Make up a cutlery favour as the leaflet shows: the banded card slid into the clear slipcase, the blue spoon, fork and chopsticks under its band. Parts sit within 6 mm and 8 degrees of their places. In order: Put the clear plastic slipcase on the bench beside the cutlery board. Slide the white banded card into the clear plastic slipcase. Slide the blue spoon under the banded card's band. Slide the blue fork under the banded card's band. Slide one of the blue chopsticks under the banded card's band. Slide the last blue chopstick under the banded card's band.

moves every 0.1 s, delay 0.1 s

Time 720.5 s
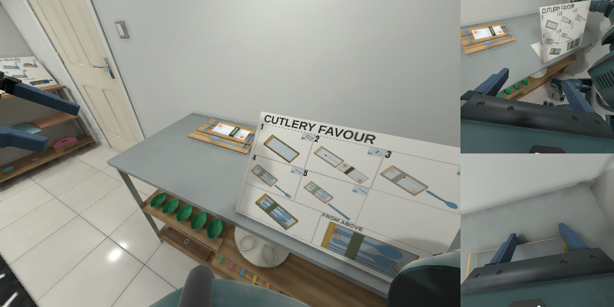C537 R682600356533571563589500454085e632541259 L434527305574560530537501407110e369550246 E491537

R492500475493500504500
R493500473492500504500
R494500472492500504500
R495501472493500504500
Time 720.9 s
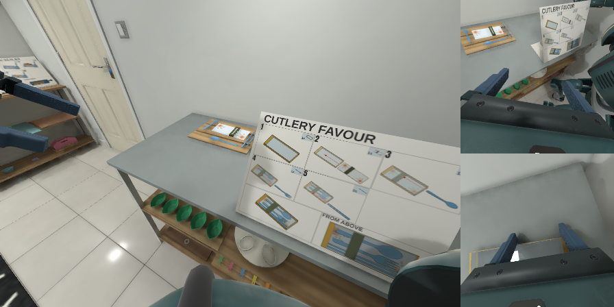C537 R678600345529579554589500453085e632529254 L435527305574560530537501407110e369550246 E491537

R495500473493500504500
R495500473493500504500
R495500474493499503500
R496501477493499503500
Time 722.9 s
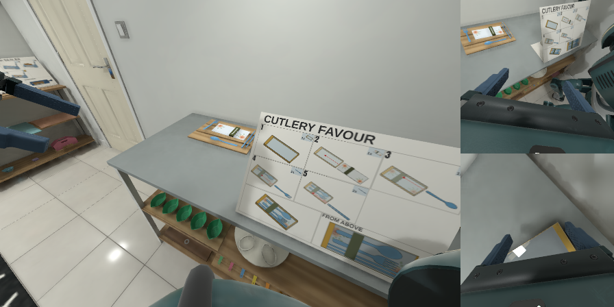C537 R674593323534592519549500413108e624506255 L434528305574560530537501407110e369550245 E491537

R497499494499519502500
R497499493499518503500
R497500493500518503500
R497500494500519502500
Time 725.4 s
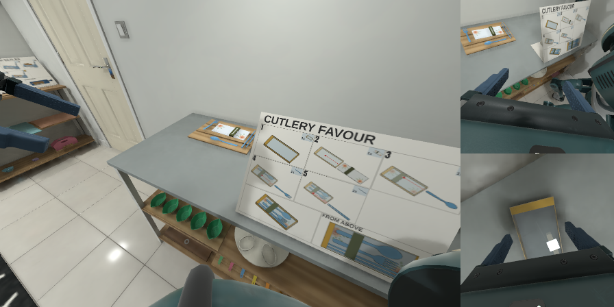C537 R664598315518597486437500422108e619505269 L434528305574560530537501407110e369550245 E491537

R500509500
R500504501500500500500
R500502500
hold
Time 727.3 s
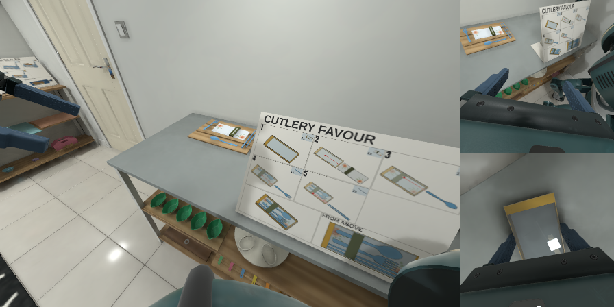C537 R663602315517598486437500423088e620507270 L434528305574560530537501407110e369550245 E491537

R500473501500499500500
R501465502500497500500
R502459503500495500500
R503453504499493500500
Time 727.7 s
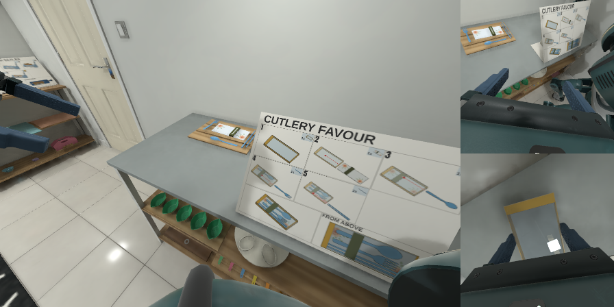C537 R663591316517598487438500421088e618502268 L434528305574560530537501407110e369550245 E491537

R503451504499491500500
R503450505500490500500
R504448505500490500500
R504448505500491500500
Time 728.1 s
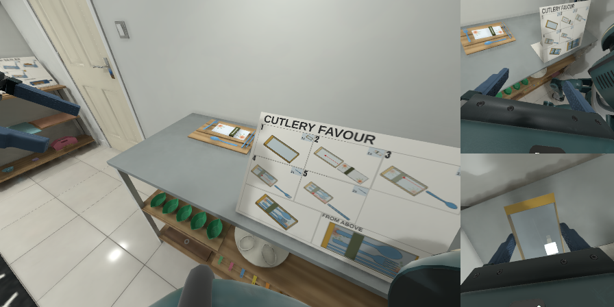C537 R664570317519598489448500414088e615495264 L435528305574560530537501407110e369550245 E491537

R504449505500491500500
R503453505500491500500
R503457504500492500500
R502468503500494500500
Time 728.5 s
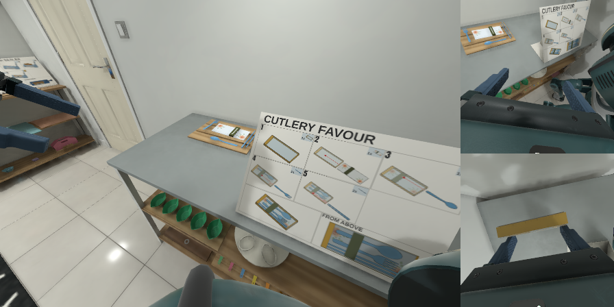C537 R666548319520598492461500408088e612491263 L435528305574560530537501407110e369550245 E491537

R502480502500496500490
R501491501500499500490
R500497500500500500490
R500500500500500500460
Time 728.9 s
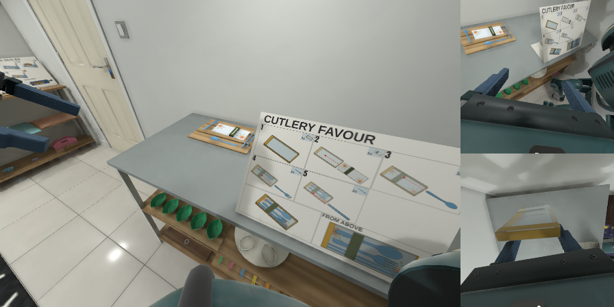C537 R666539320521598493467500406070e611490264 L434528305574560530537501407110e369550245 E491537

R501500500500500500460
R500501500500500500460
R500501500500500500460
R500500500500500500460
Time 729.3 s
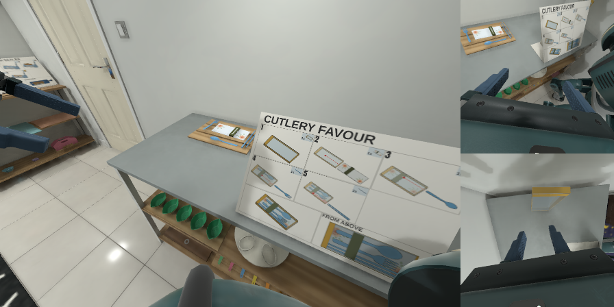C537 R666539320520598493467500406042e611490264 L434528305574560530537501407110e369550245 E491537

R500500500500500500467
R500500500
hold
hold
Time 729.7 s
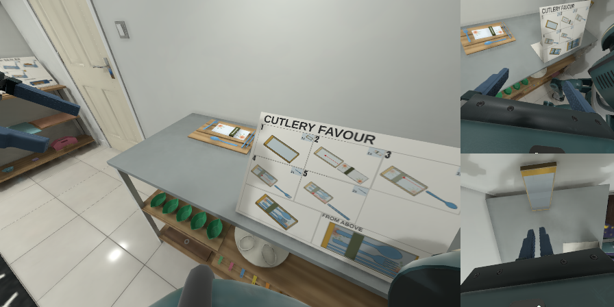C537 R666539320521598493467500406006e611490264 L434528305574560530537501407110e369550245 E491537

hold
R503503498499500498540
R506508496498501495540
R511514493496502492540
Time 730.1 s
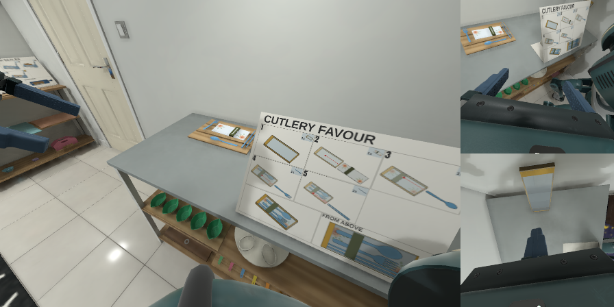C537 R667539320522597492467500406000e611490264 L434528305574560530537501407110e369550245 E491537

R516518490495502489540
R518521489494503487540
R519522488494503486540
R520522487494503485540
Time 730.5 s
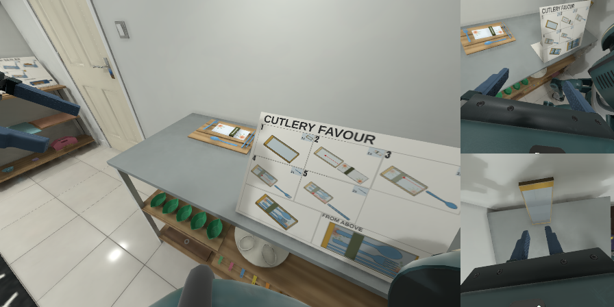C537 R673546316536592485463499407037e609489264 L434528305574560530537501407110e369550245 E491537

R520521487494503485540
R519521487493503486540
R519522488493503486540e499507515
R518521488494503486535e503510512
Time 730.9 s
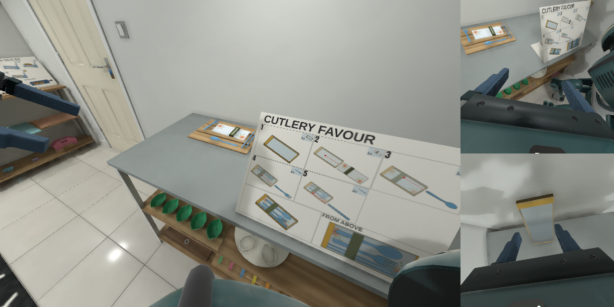C537 R682556311553581474459498409073e608489269 L435528305574560530537501407110e369550245 E491537

R517519489495503487500e503511512
R512514491496502490500
R508509495497501494500
R504504497499501497500
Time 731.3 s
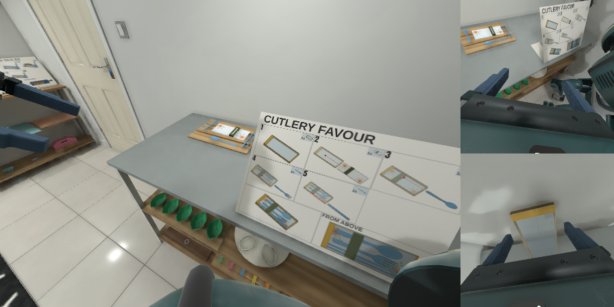C537 R689564306566567466455499411108e608493274 L434527305574560530537501407110e369550245 E491537

hold
hold
hold
R499503501
R499506502
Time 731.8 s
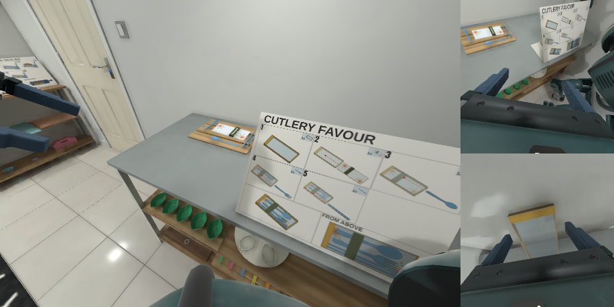C537 R690565305567565465454500411108e608494276 L434528305574560530537501407110e369550245 E491537

R499512502500499499500
R499516502
R498518502
R499518502
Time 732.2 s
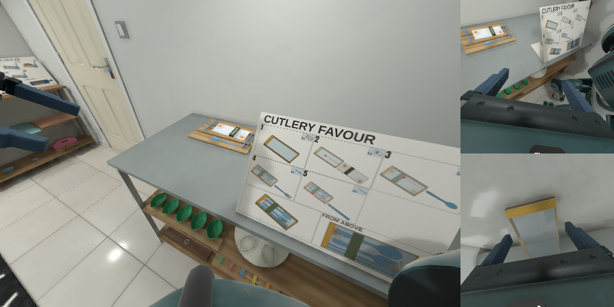C537 R689569306568565465454500411108e609496277 L434528305574560530537501407110e369550245 E491537

R499517501501500499500
R500515500
R500512500
R500509500
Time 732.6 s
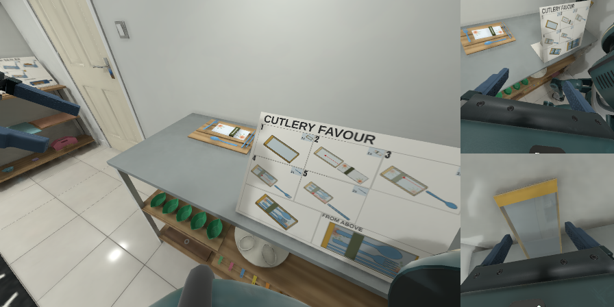C537 R689576307569564466454501411108e609499280 L434528305574560530537501407110e369550245 E491537

R500506500
R500503500
hold
hold
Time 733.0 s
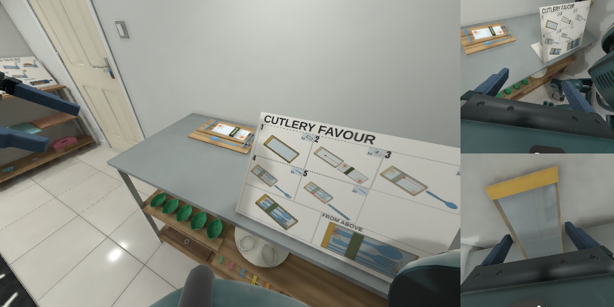C537 R689579307569564466454501411108e610501281 L434528305574560530537501407110e369550245 E491537

R500500500500500500460
R500500500500500500460
R500500500500500500460
R500500500500500500460
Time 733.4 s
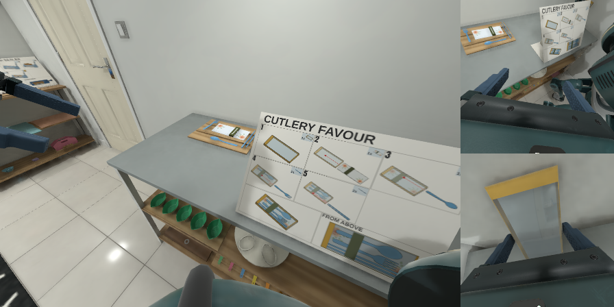C537 R689579307569564466454501411093e610501281 L434528305574560530537501407110e369550245 E491537

R500500500500500500490
R500500500500500500490
R500500500500500500490
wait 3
R498497501
R496493502
R493487503500500502500
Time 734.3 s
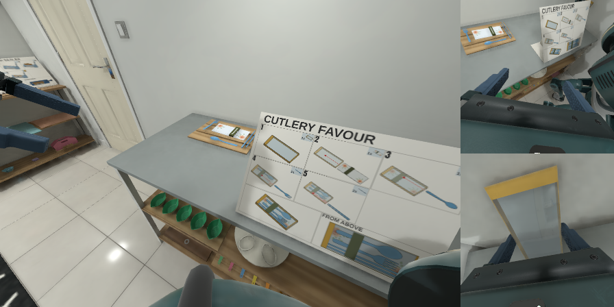C537 R689579307569564466454501411088e610500281 L434527305574560530537501407110e369550245 E491537

R490483505502499505500
R487481507504498509500
R485480508506498512500
R483480509507499515500
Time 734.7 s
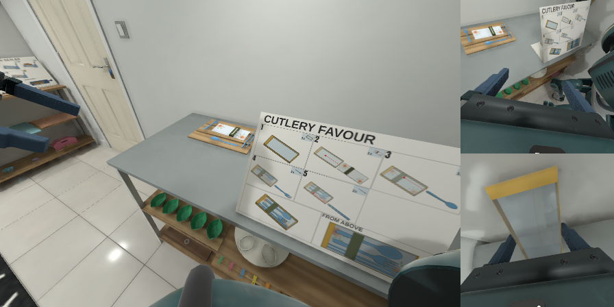C537 R684573309564570469456501410088e609495276 L434528305574560530537501407110e369550245 E491537

R481480510508498517500
R480480510508498518500
R480479511507498518500
R479479511507498518500
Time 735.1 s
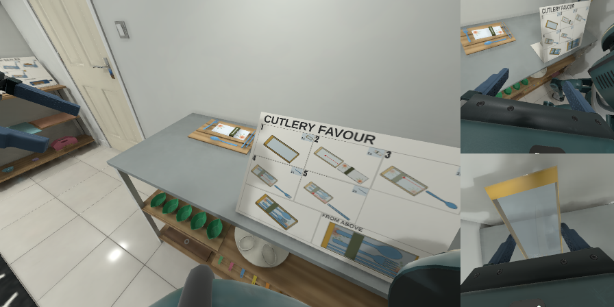C537 R677564313546586479458501409088e612492266 L434527305574560530537501407110e369550245 E491537

R479479511507498517500
R479477511507498518500
R479477511507498518500
R479477511507498518500
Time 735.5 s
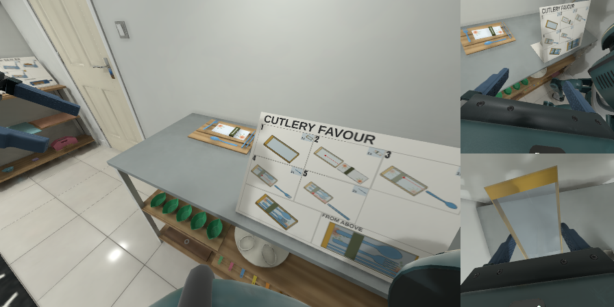C537 R668554317522597490461500408088e615493261 L435528305574560530537501407110e369550245 E491537

R478477511507498517500
R479478511507498517500
R481479510506499516500
R486485507504499512500
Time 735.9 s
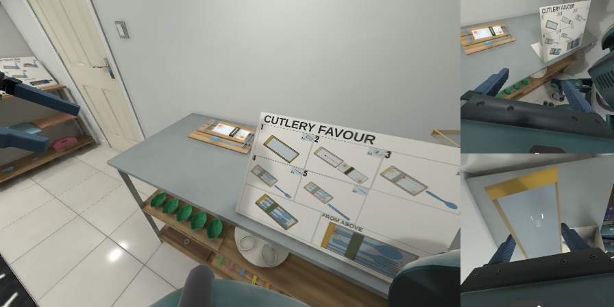C537 R658544322497600501465500406088e617496261 L434528305574560530537501407110e369550245 E491537

R491489505503499508500
R495495502
hold
hold
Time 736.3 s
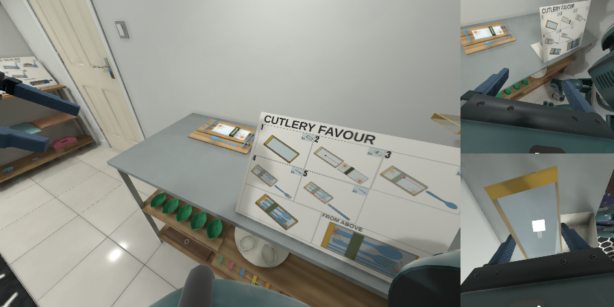C537 R654539324484599506466500406088e617498263 L434528305574560530537501407110e369550245 E491537

hold
R500498500 L500498500
R500491500e500492500 L500491500e500491500
R500483500e500483500 L500483500e500483500
R500476500e500478501 L500476500e500478501
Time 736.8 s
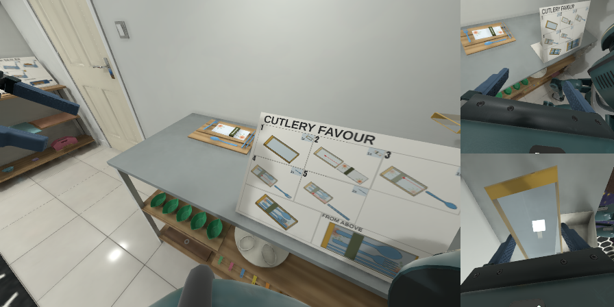C537 R654539324484599506466500406088e617497263 L435527305574560530537501407110e369550246 E491537

R500474500e499478502 L500475500e501477503
R500476500e499479501 L500476500e501478502
R500480500e500480500 L500480500e500480500
R500485500e501481499 L500485500e499482497
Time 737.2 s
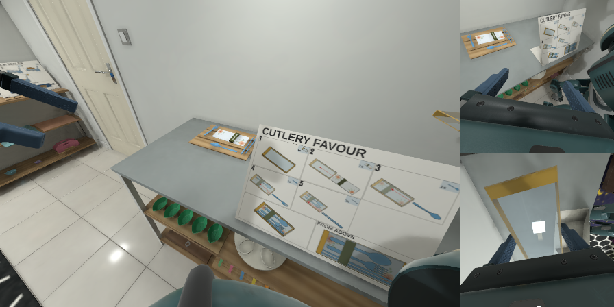C537 R654537324484599506466500406088e617497263 L434526305574560530537501407110e369550247 E491537

R500492500e502486498 L500492500e499488495
hold
hold
hold
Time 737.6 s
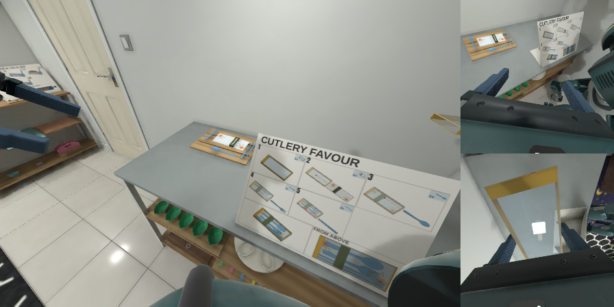C537 R654539324484599506466500406088e617498263 L434528305574560530537501407110e369551245 E491537

R500499500 L500499500
hold
B501501500
B502503500
B503505499
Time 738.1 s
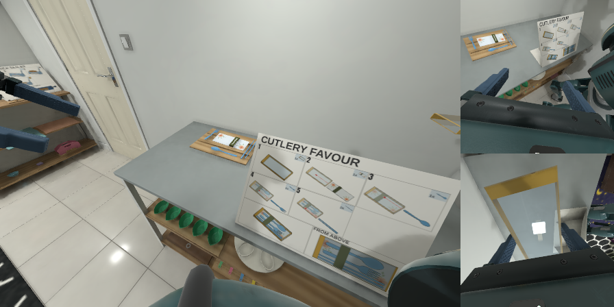C537 R654539324484599506466500406088e617497263 L434527305574560530537501407110e369550245 E491537

B504507499
B506510499
B507512499
B509514498
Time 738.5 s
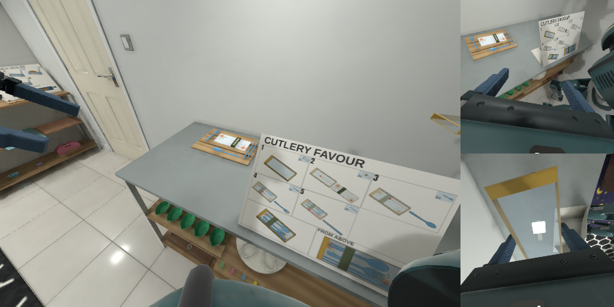C537 R654539324484599506466500406088e617497263 L434527305574560530537501407110e369550246 E491537

B510516498
B511519498
B512521498
B514522498
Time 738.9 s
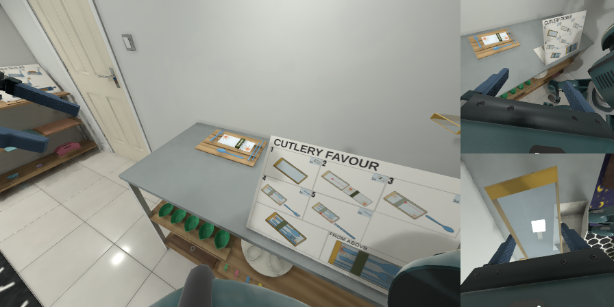C537 R654539324484599506466500406088e617497263 L434527305574560530537501407110e369550245 E491537

B515524497
B517526497
B517528497
B518529497
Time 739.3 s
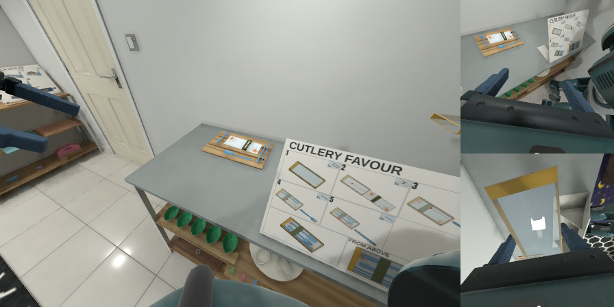C537 R654539324484599506466500406088e617497263 L434527305574560530537501407110e369550245 E491537

B519531497
B520533496
B521534496
B522535496
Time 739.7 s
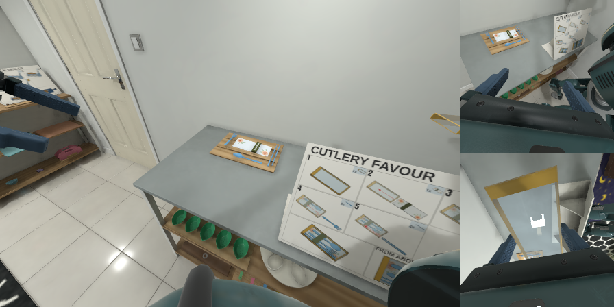C537 R654539324484599506466500406088e617497263 L434527305574560530537501407110e369550245 E491537

B523536496
B523537496
B523538496
B524540496
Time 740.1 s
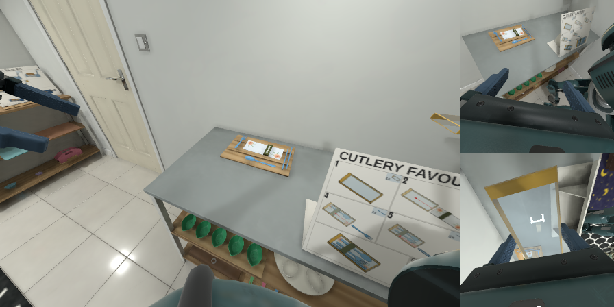C537 R654539324484599506466500406088e617497263 L434527305574560530537501407110e369550245 E491537

B524540496
B525540496
B525540495
B525540495
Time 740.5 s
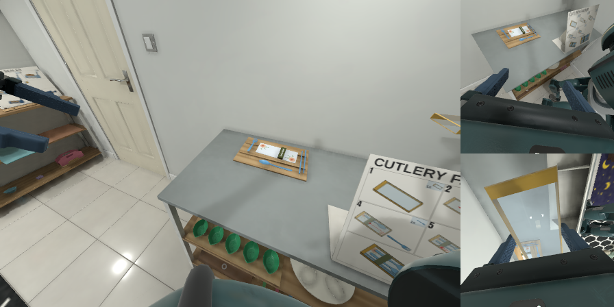C537 R654539324484599506466500406088e617497263 L435527305574560530537501407110e369550245 E491537

B525541496
B525541496
B525541496
B525540495
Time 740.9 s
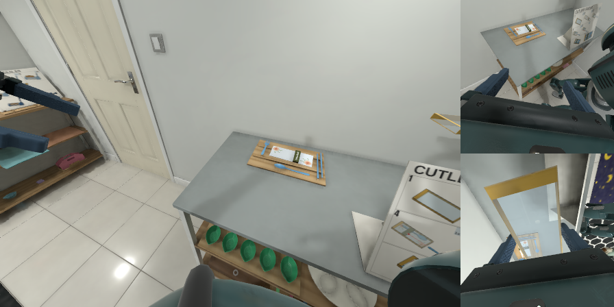C537 R654539324484599506466500406088e617497263 L434527305574560530537501407110e369550245 E491537

B526540495
B525540495
B524539496
B523539496
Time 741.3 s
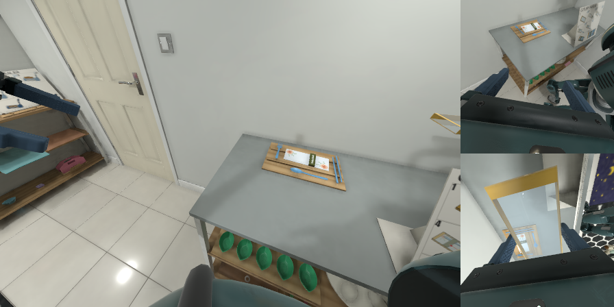C537 R654539324484599506466500406088e617497263 L434527305574560530537501407110e369550245 E491537

B523538496
B523537496
B522535496
B521534496
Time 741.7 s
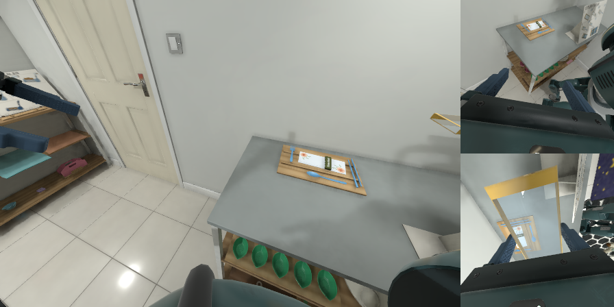C537 R654539324484599506466500406088e617497263 L435528305574560530537501407110e369550245 E491537

B520533497
B519531497
B519530497
B518528497
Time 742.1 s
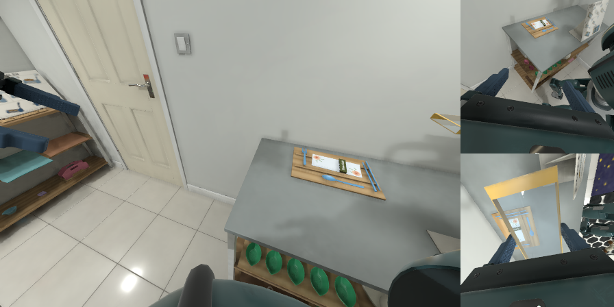C537 R654539324484599506466500406088e617497263 L435527305574560530537501407110e369550245 E491537

B516526497
B515525497
B514523497
B513521498
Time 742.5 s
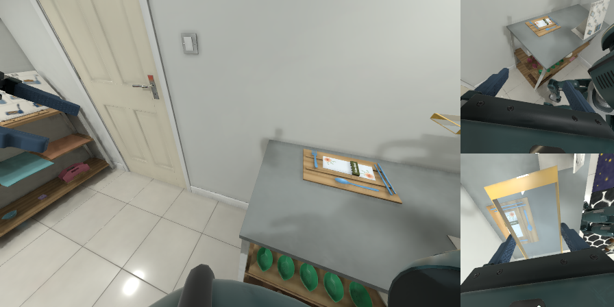C537 R654539324484599506466500406088e617497263 L434527305574560530537501407110e369550245 E491537

B511518498
B510516498
B509514498
B508512499
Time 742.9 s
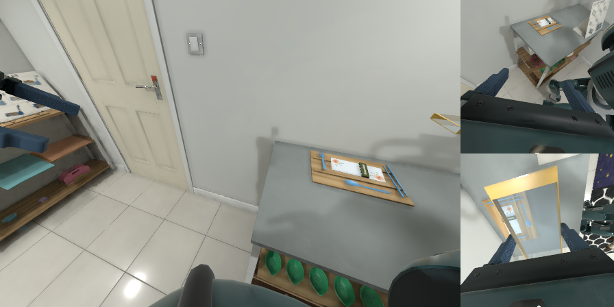C537 R654539324484599506466500406088e617497263 L434527305574560530537501407110e369550246 E491537

B506510499
B505508499
B503506499
hold
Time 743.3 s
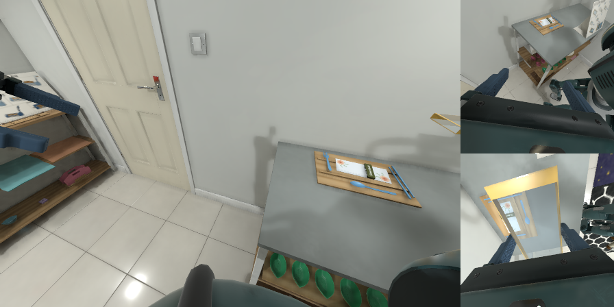C537 R654539324484599506466500406088e617497263 L434527305574560530537501407110e369550245 E491537

hold
hold
hold
hold
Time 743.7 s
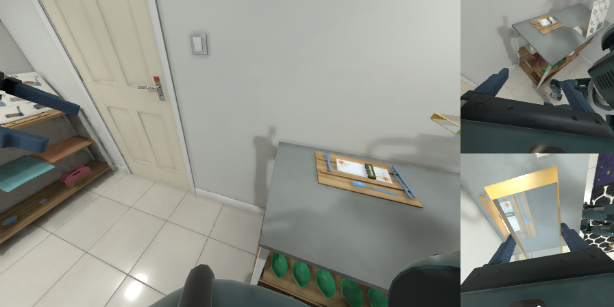C537 R654539324484599506466500406088e617497263 L434527305574560530537501407110e369550246 E491537

R498507499
R497517497
R495531494
R493541492
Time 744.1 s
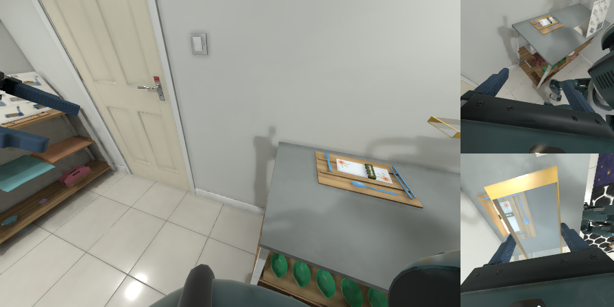C537 R653542324484599506466500406088e618498261 L434527305574560530537501407110e369550245 E491537

R491548490
R490552489
R490552490
R491552490
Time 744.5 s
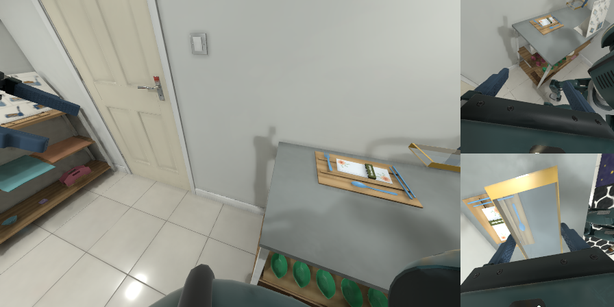C537 R650562320484599506466500406088e622501252 L434527305574560530537501407110e369550245 E491537

R491554489
R491552489
R491551490
R492549491
